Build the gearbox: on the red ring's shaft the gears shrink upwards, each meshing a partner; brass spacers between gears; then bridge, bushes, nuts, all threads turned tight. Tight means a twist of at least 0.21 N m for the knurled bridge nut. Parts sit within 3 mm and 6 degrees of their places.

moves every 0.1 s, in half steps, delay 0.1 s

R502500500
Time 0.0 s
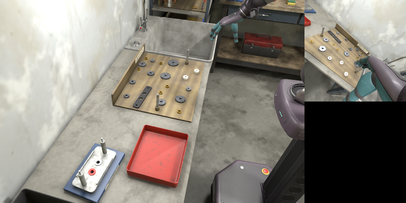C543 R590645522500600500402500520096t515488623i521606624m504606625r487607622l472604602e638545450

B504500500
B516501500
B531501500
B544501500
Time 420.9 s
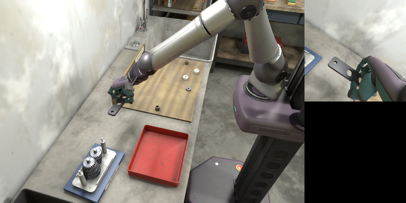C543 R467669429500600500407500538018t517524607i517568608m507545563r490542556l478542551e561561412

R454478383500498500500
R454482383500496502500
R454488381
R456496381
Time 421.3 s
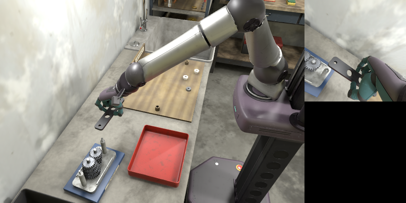C543 R459666407500600500407500536018t518524607i517568608m507545563r490542556l478542551e559566402

R458502384498498500500
R461512392498496500500
R466522408
R473532428
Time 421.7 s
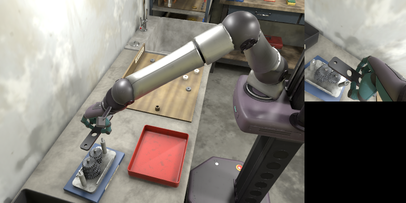C543 R451667386500600500406500535018t518524607i517568608m507545563r490542556l478542551e555576394

R481536449
R490538471
R497530486
hold
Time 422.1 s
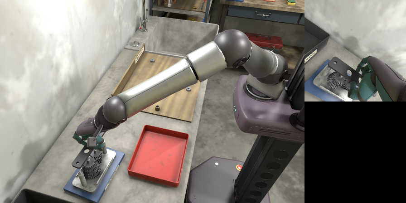C543 R447674377500600500406500534018t518524607i517568608m507545563r490542556l478542551e551584390

Rt499507497i502491496m500500499r500501500
R502498502
hold
hold
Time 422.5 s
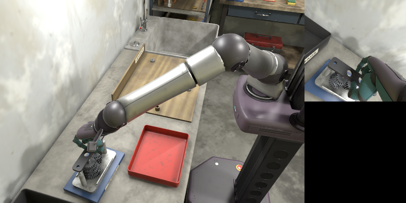C543 R447676376500600500406500534018t517524607i518568608m507545562r490543556l478542551e551584390

hold
hold
R502496504
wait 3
R504508502500502500500
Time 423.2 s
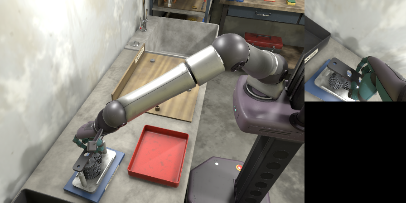C543 R447676376500600500406500534018t517524607i518568608m507545562r490543556l478542551e551584390

R504518502
R504522500500504500500
R502516502500504500500
R502510502500504500500
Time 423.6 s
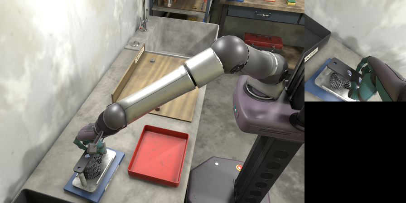C543 R447679376500600500407500536018t517524607i518568608m507545562r490543556l478542551e550586389

R502506502
R502506502
R502508502
R502508502
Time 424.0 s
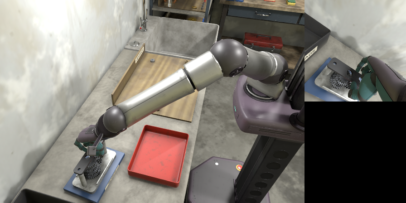C543 R447681376500600500407500537018t517524607i518568608m507545562r490543556l478542551e550588388

R502508502
R504506502
R504506502
R504508502
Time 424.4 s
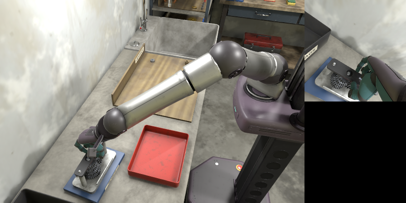C543 R447682376500600500407500537018t517524607i518568608m507545562r490543556l478542551e550588388

R502508502
R502506502
R502504502t501507498
R502502502
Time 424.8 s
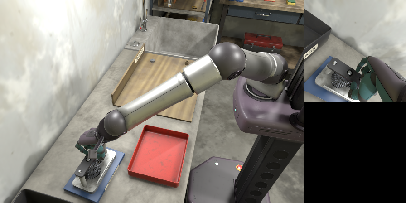C543 R447684376500600500407500537018t517524607i518568608m507545562r490543556l478542551e549589388

hold
hold
hold
Rt500504499i500496498
R502496502t499500500i500499500
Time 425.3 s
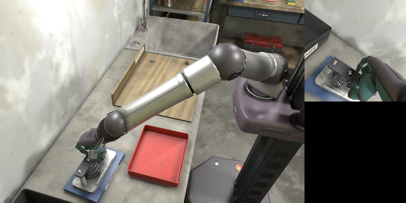C543 R447685376500600500407500537018t517524607i518568608m507545562r490543556l478542551e549590388

Rt500498500i500502500
R502494502t500495501i500504500
R502490502t498494500i499506499m500499503r500499502l500499501
R502484502t499497499m500499507r500500504l501497503
